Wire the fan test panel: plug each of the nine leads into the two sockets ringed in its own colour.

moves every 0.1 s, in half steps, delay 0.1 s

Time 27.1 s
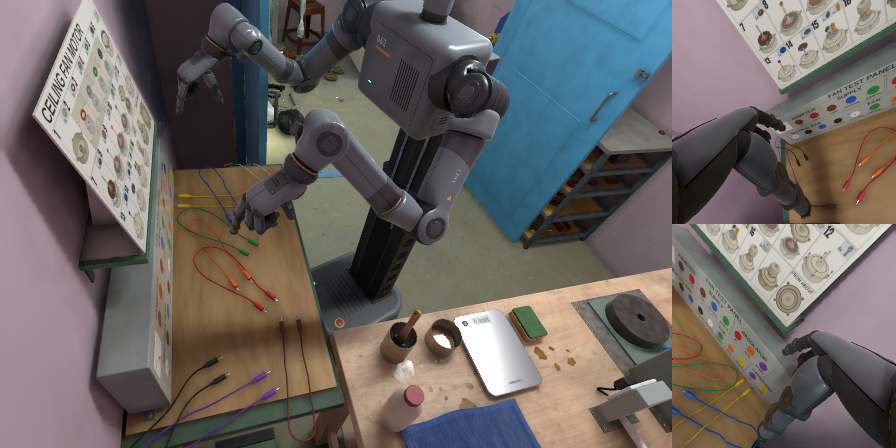C548 R429646478500600500416500446071t517487622i529605624m506544580r487540570e496651546 L486640371500600500584500554071t517513622i529395624m506456575r487460567e575649394

Ri500499501m500500495 Li500501501
R515502498500502500500t500506502i499489502 L508500486t500494502i499511502
R538504496500506500500t500511502i498484500 L518500465t500489502i498516500
R563508488500506500500t500512501i499487498 L532500442t500488501i499513498
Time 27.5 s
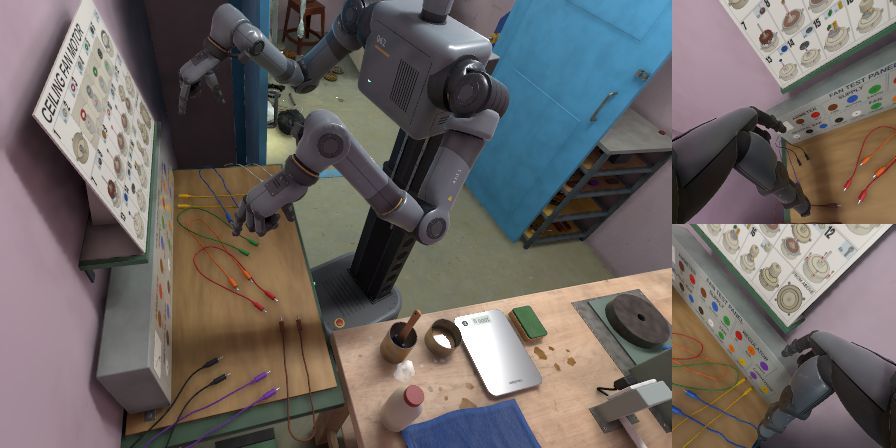C548 R433647478500600500415500447060t517493624i528594625m506544575r487540567e498652547 L487640368500600500584500554060t517507624i528406625m506456575r487460567e577649393

R583510477500508500500t500511499i499490492 L543500423t500489499i499510492
R591514468500508500500t500510494i499489486 L543500425t500490494i499511486
R590516464500506500500t500512487i499489487 L533500438t500488487i499511487
R586518463501506498500t500511485i499490492 L519500461t500489485i499510492
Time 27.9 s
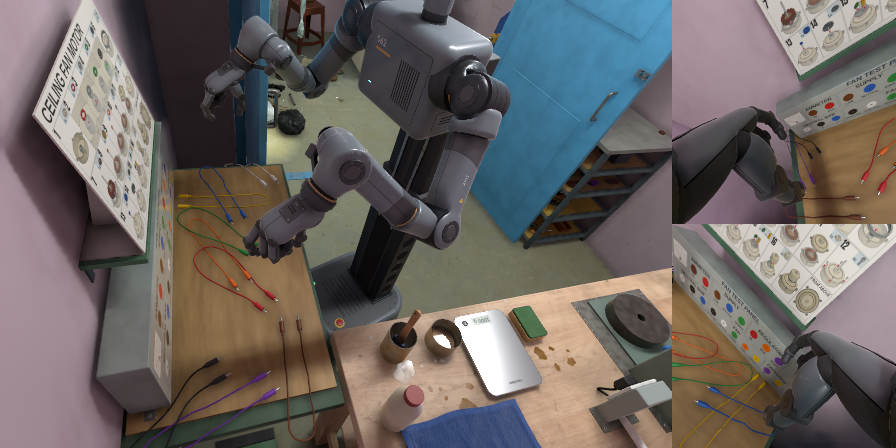C548 R451649471500600499412499452036t517509618i527578611m506544575r487540567e506656547 L496640353500600500584500554036t517491618i527422611m506456575r487460567e582648389

R585518463501506498500t500510490i500495498 L506500485t500490490i500505498
R583518462500506500500t500510496i500496500 Lt500490496i500504500
R585518461500508500500t500501500i500497499 Lt500499500i500503499
R576514464501508498500t501508498i499488496m500500497r500500497 Lt501492498i499512496m500501497r500500498
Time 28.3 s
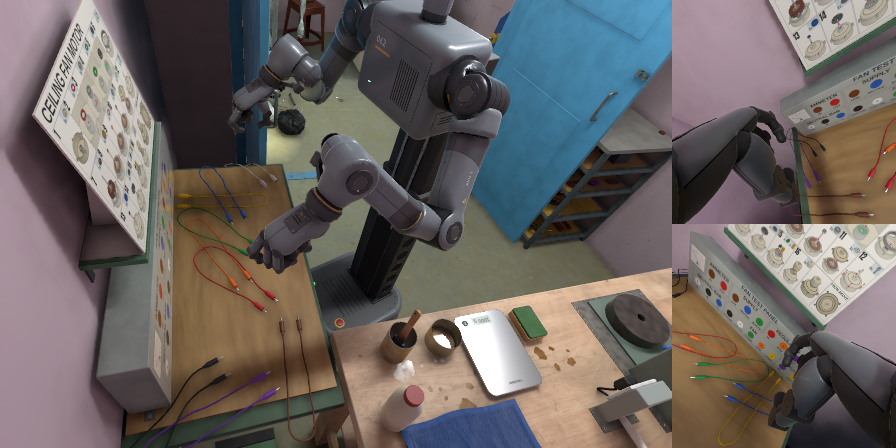C548 R470653463500600500410499457021t517520608i526571609m506544575r487540567e511658544 L497640351500600500584500554022t517480608i526428609m506456575r487460567e583648389

R562510471501508498500t500503499i500499500m500501500r500500499 Lt500497499i500501500m500501500r500499500
R538508483501506498500t501506498i500496499m500500499 Lt501494498i500504499m500500499r500500499
Rt499499500i500505502m500500502r500500502 Lt499501500i500495502m500500502r500500501
R500502500
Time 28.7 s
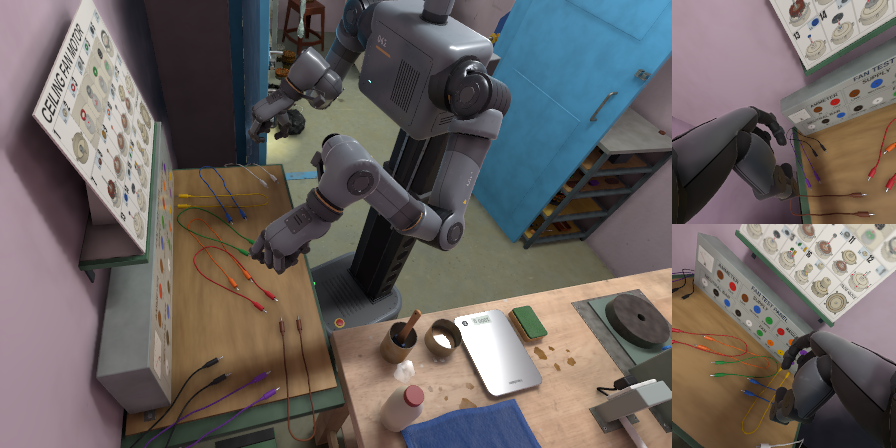C548 R479655459500600500408500461014t518524607i526567608m506544574r487540566e513660541 L497640350500600500584500554014t518476607i526433608m506456574r487460566e583648389

R498500501m500500501 Lm500500501
hold
hold
L497496497496502501500
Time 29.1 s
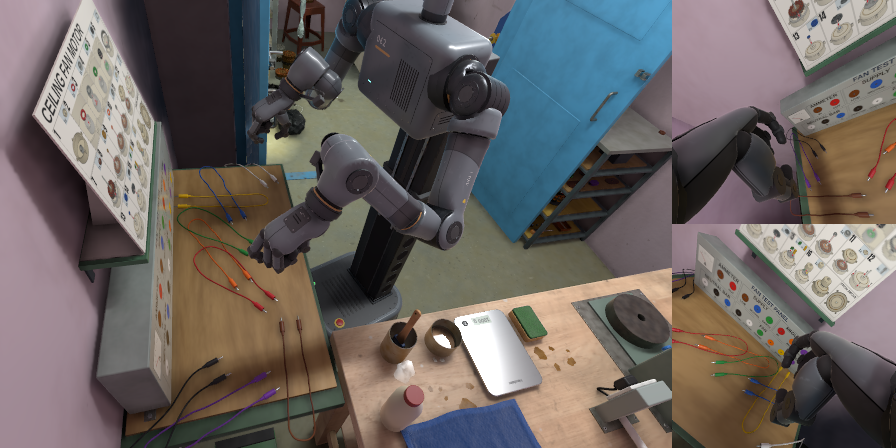C548 R479655459501600500408500461018t517522607i526570609m506544575r487540567e513660541 L497640351500600500584500554018t517478607i526430609m506456575r487460567e583648389

L488492497489504503500
L481486495482508506500
L475480493475510508500
L467474493469514508500
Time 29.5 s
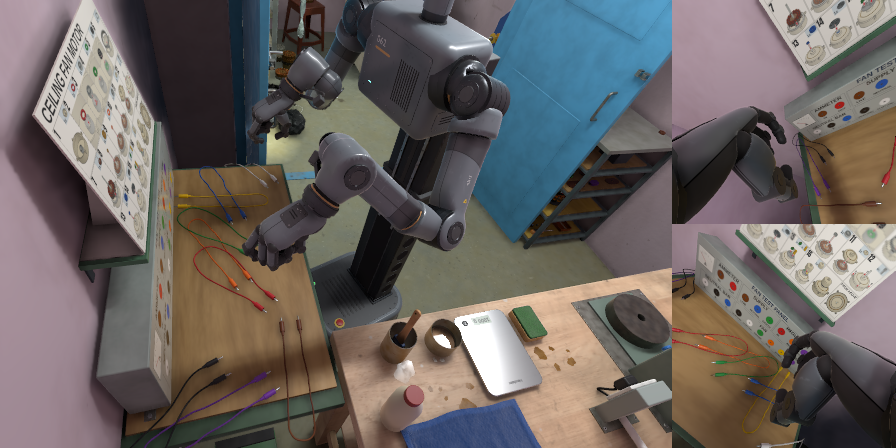C548 R479655459501600500408500461018t517522607i526570609m506544575r487540567e513660541 L493637349496599487587510549018t517478607i526430609m506456575r487460567e583647388

L460468495460518510500e511486482
L454462500453522512500e516484479
L450456507447528513500e516484479
L446452517441532511500e514482479
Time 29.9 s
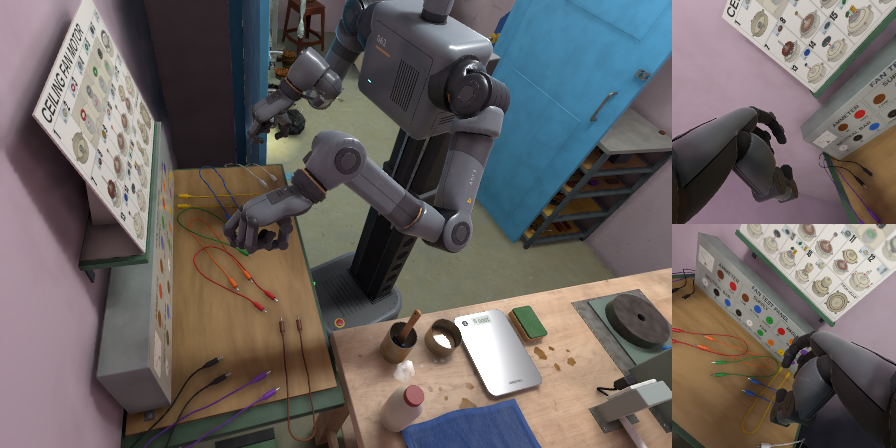C548 R479655459501600500408501461018t517522607i526570609m506544575r487540567e513660541 L482629348484588456591530527018t517478607i526430609m506456575r487460567e586643383

L442450532435538512500e516480477
L439450550430544512500e518478478
L442456569427548511500e521476477
L447462591421554510500e521472475
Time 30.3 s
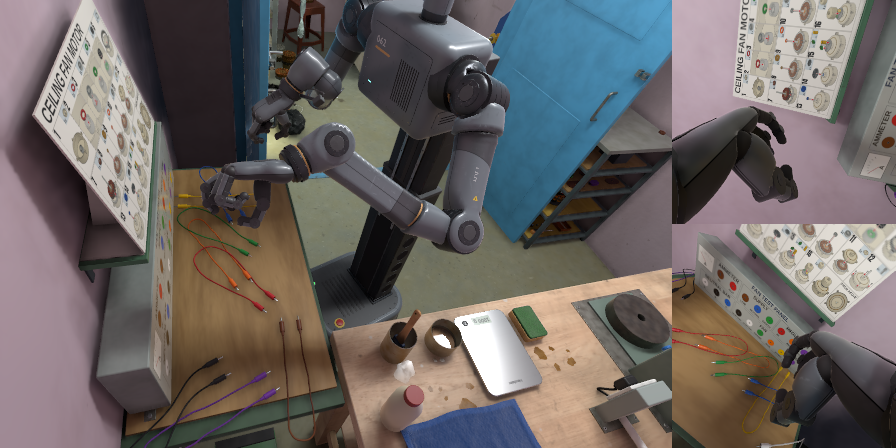C548 R478655459501600500408500461018t517522607i526570609m506544575r487540567e513660541 L469617357459555427590539479018t517478607i526430609m506456575r487460567e589638378

L454474612417560507500e521470475
L462488635414566506500e520464472
L475504657409572507500e516458469
L494522670403576505500e510452470
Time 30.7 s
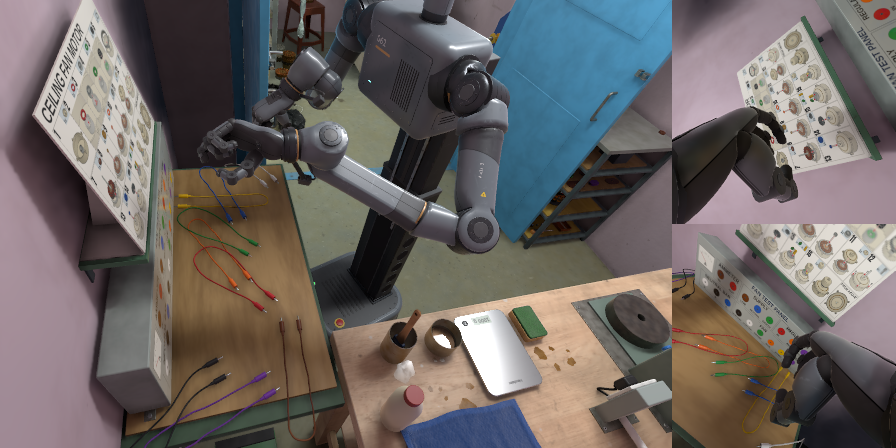C548 R479655459501600500408500461018t517522607i526570609m506544575r487540567e512660541 L459612386423504436564509424018t517478607i526430609m506456575r487460567e592631372

L513542675397580506500e503440466
L529560669389584506500
L542576646383586506500
L546576606384582506500
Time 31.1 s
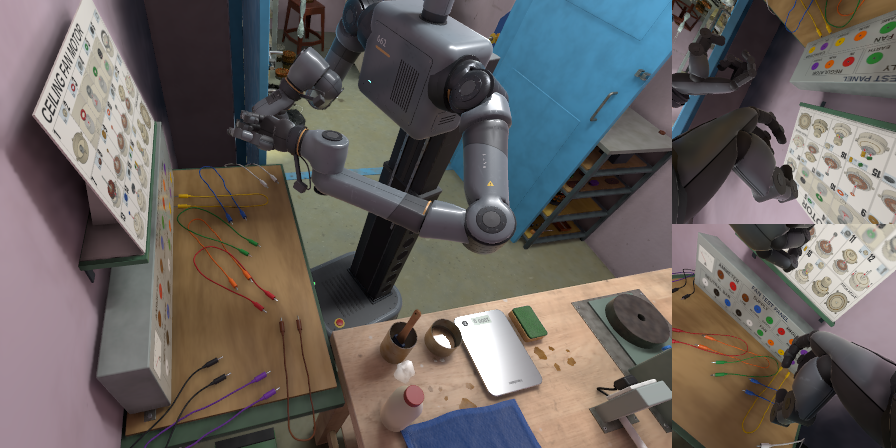C548 R479655459501600500408500461018t517522607i526570609m506544575r487540567e513660541 L464623425404473503514440421018t517478607i526430609m506456575r487460567e591616365

L544570561395572507500
L537562522405564506500
L535556495413558502500
L532548471418552499500e475422493
